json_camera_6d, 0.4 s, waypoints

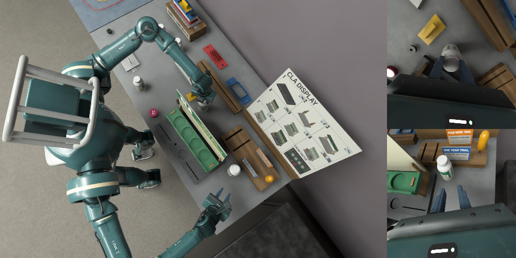R 139 288 1006, 45 -36 82, 79 58 -18, 28. L 53 -150 1149, 4 20 98, 90 42 -13, 35. Base. Camera 2005, -1 -28 -96
{"right": {"position": [0.139, 0.288, 1.006], "rotation": [0.407, -0.729, -0.550, 0.794, 0.580, -0.182], "gripper": 0.028}, "left": {"position": [0.053, -0.150, 1.149], "rotation": [0.431, -0.888, 0.162, 0.901, 0.415, -0.125], "gripper": 0.035}, "base": [0.000, 0.000, 0.000]}

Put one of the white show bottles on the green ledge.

{"right": {"position": [0.139, 0.288, 1.005], "rotation": [0.407, -0.729, -0.550, 0.794, 0.580, -0.181], "gripper": 0.028}, "left": {"position": [0.042, -0.177, 0.984], "rotation": [0.438, -0.885, 0.160, 0.898, 0.421, -0.129], "gripper": 0.000}, "base": [0.000, 0.000, 0.000]}
